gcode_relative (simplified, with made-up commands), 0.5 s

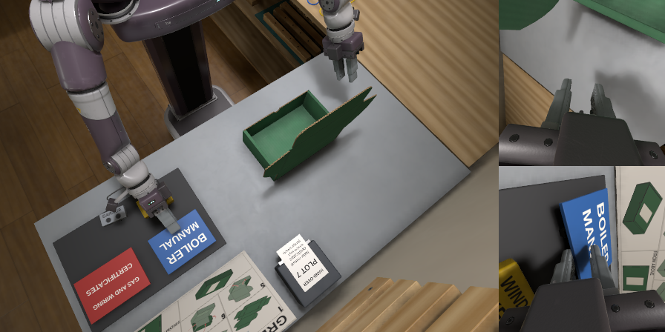R 550 -369 865, 73 1 -69, 69 1 73, 25. L 488 277 956, 51 11 -85, -83 -17 -53, 30. Base. Camera 738 -274 1607, -26 22 -94, 58 82 3

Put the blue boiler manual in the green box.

T1 G91 G1 X2.4 Y0.3 Z8.5 A0.0 B0.0 C0.0 S0.0
